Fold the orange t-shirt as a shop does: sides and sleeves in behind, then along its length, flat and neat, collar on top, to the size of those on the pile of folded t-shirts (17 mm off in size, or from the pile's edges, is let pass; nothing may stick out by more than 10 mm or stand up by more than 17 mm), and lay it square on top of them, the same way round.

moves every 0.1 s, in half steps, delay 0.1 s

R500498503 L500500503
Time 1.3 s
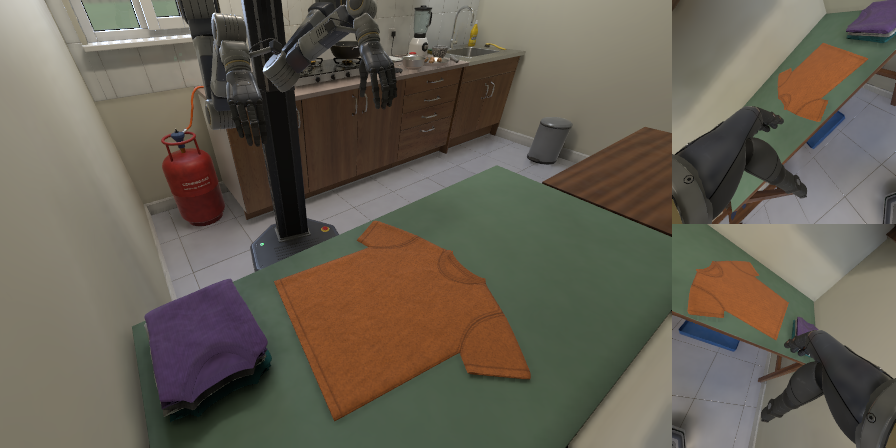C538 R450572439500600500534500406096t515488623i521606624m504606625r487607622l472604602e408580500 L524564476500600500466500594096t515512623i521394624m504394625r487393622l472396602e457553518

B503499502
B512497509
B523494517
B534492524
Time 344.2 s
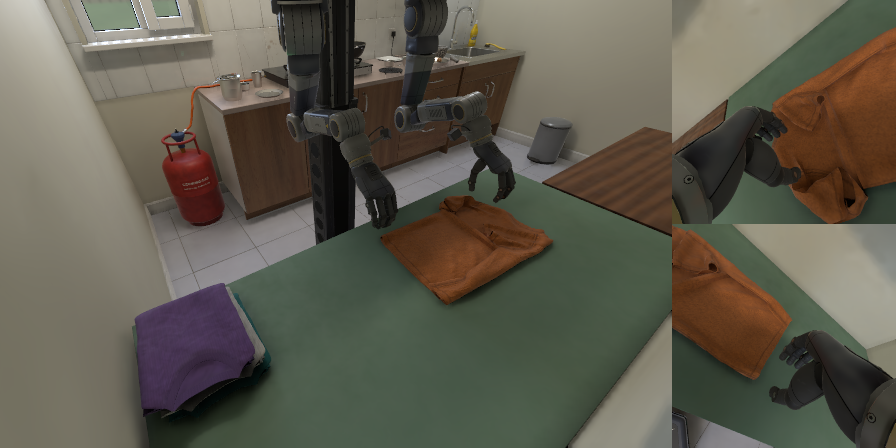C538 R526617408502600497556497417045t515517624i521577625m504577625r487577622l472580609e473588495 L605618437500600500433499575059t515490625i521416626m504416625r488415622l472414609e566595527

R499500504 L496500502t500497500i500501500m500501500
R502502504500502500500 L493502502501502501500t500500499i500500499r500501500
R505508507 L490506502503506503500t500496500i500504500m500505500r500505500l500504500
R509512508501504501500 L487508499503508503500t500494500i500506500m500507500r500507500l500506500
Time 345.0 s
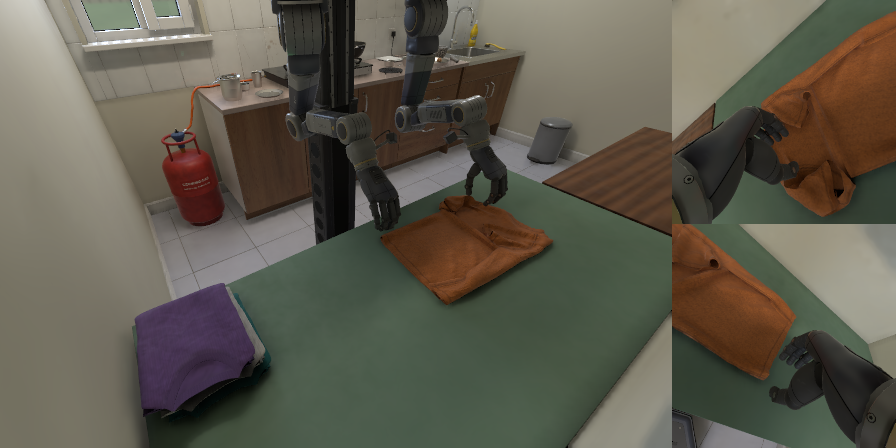C538 R529621411501600499552499415045t515517624i521577625m504577625r487577622l472580609e473587496 L600622437496600506441493580042t515481624i521424625m504424625r488425622l472422609e566595526

R509522511501504501500 L490520499504510504500t500489500i500512500m500512500r500512500l500512500
R506522511 L490522499503508503500t500489500i500513500m500512500r500506500l501506500
R505522510 L491522498501508501500t500491500i500506500m500505500r500506500l501505500
R506524508 L493522499501508501500t500497500i500506500m500505500r500505500l500505500
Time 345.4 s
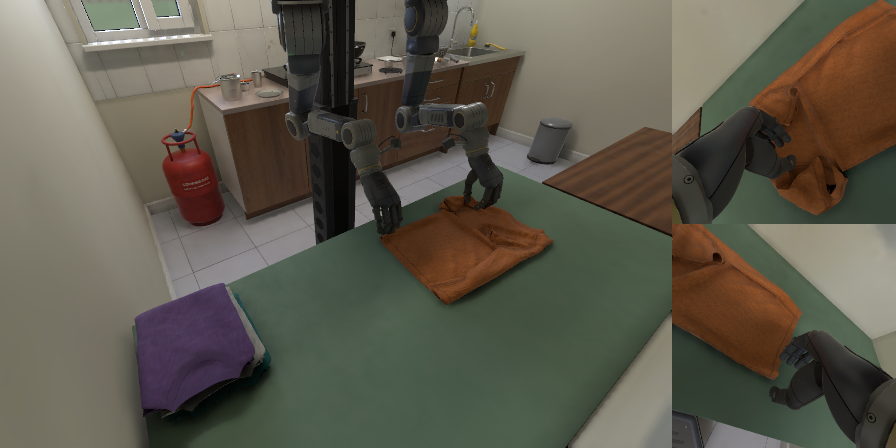C538 R531626413500600500550500413045t515517624i521577625m504577625r487577622l472580609e472587497 L598627437494599509447489584017t515470625i521438626m504438625r488436622l472434609e566595526

R505524507 L496522502501506501500t500496500i500504500m500504500r500506500
R502526504 L499522501t500496499i500503499m500502499l500503500
R499522501 L499518501500502500500t499499500i500501500m500501500l500501500
R499520501 L499516501t500496499i500503500m500501500
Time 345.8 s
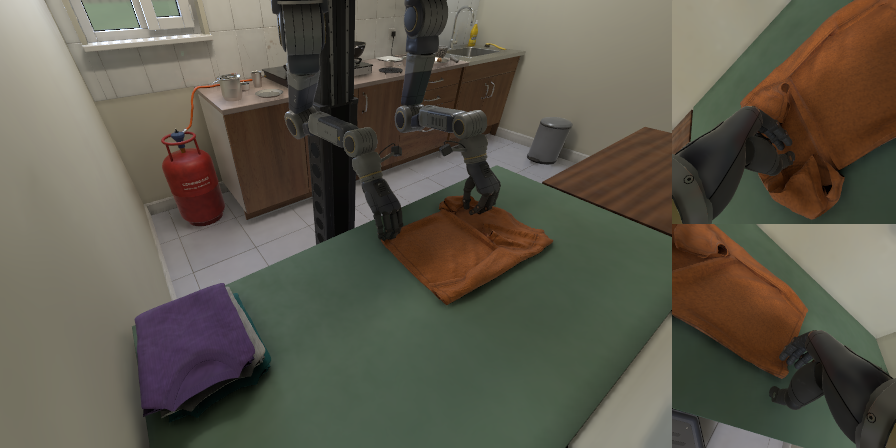C538 R532632414500600500550500413045t515517624i521577625m504577625r487577622l472580609e472586498 L598632436493599511450487586007t516465624i521443625m504441625r488442622l472440609e566595526

R499514501 L499510501t501490497i500506498m500503499
R499510501 L499506501t500499500i500500499m500501500
L499504501i500497500
R499502501
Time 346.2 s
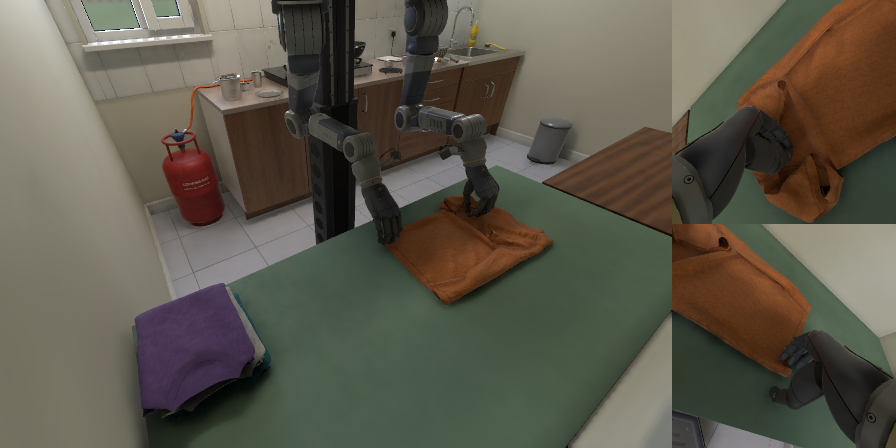C538 R532635414500600500550500413045t515517624i521577625m504577625r487577622l472580609e472586499 L598634437493599511451487586001t516460623i521445624m504443625r488442622l472440609e566595527

R499500501 Li500499501
hold
hold
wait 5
L497498503497500497500t500503500i500497500m500497500r500497500l500498500
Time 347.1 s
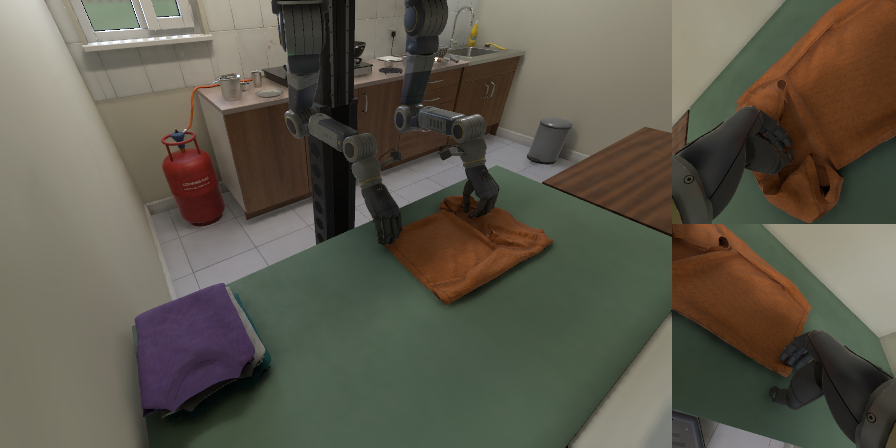C538 R532635414500600500550500413045t515517624i521577625m504577625r487577622l472580609e472586499 L598635437493599511451487586005t515463624i521443626m504443625r488442622l472440609e565595527

L495498506496500496500t500505500i500496500m500496500r500496500l500496500
L495498509496500496500t500505500i500495500m500496500r500495500l500496500
L496500507497500497500t500504500m500497500l500497500
L498500506496500499500t500504500i500496500m500496500r500496500l500496500
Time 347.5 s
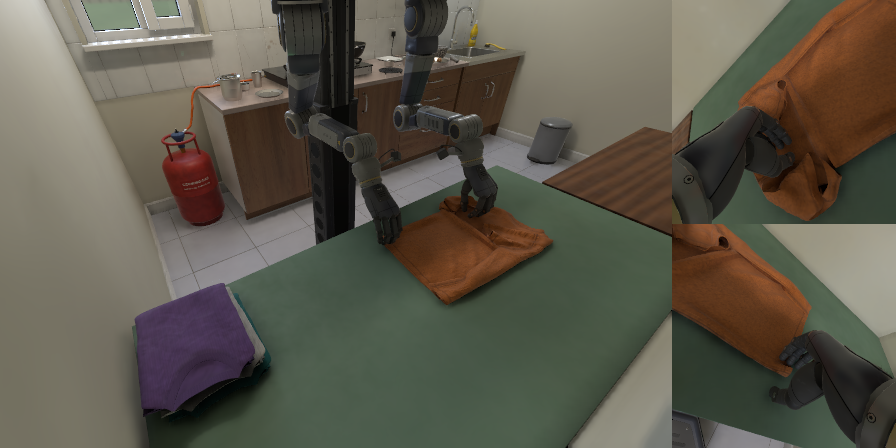C538 R532635414500600500550500413045t515517624i521577625m504577625r487577622l472580609e472586499 L597634437495600508450490586013t515467624i521439625m504439625r488438622l472436609e564595529

L496498507t500504500i500496500m500496500r500496500
L496498507499500499500t500504500i500496500m500496500r500496500l500496500
L495500506497500497500t500504500i500496500m500496500r500497500l500496500
L495500506t500504500i500496500m500496500r500496500l500496500
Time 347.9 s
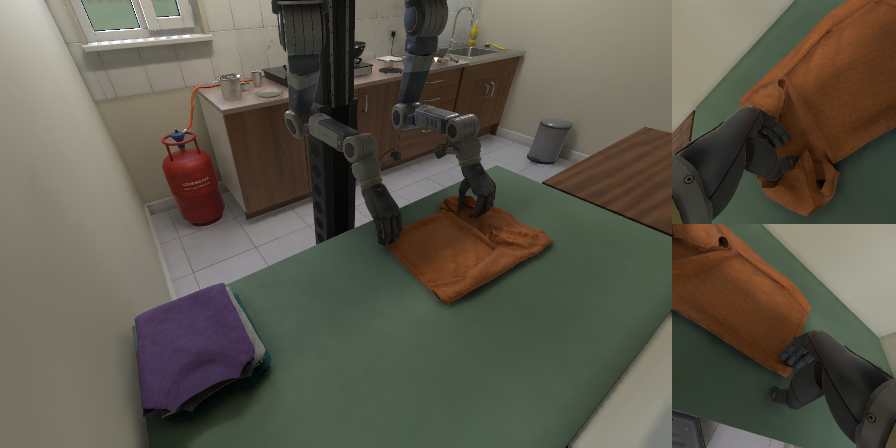C538 R532635414500600500550500413045t515517624i521577625m504577625r487577622l472580609e472586499 L597634439496600506450493587022t515472624i521434625m504434625r488434622l472432609e563595532

L496498507499500499500t500504500i500497500m500496500l501496500
L496498507t500504500i500496500m500496500r500496500l501496500
L495500506t500504500m500497500r500496500l500496500
L496500504499500499500t500504500i500496500m500496500r500496500l500496500
